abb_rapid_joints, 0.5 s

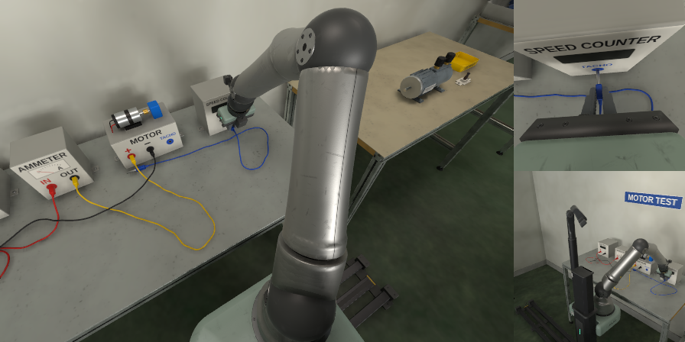R joints 44 33 32 106 -19 20 -4, 613 -163 906, 46 1 -89, 1 -100 -1, 11. Torso joints 468. Base. Camera -4 110 1474, 54 -33 -77, -52 -85 0
MoveAbsJ [43.8,32.8,31.6,105.8,-19.5,20.3,-4.0], vmax, fine, tool0;
g_MoveTo 10.8;
Set_torso [467.8];
Set_base [0.0,0.0,0.0];

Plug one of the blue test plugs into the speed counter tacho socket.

MoveAbsJ [39.9,36.1,29.5,99.8,-20.4,21.9,-2.7], vmax, fine, tool0;
g_MoveTo 0.2;
